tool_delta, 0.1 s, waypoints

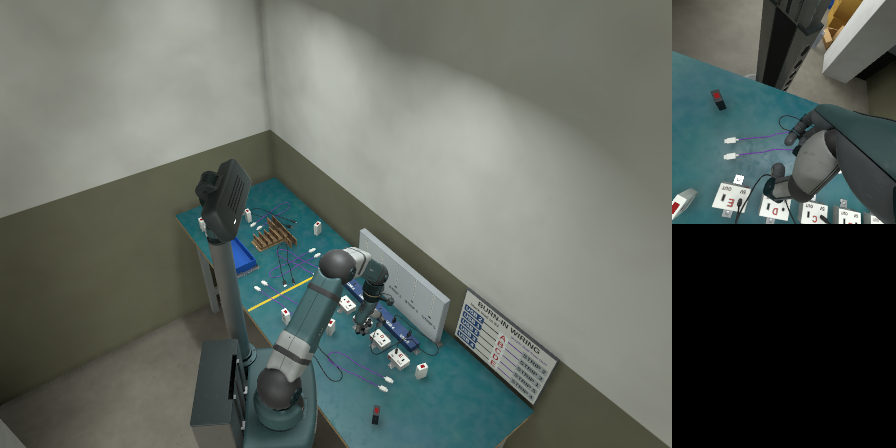R 154 1392 1053, 46 89 -6, -85 42 -30, 19, tips 17 23 107, 17 70 108, 6 44 74. Base. Camera 1617, 1 65 76, 100 -1 0

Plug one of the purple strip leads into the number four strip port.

R531504515485496480501t500500500i500500500m500500499 B499500500
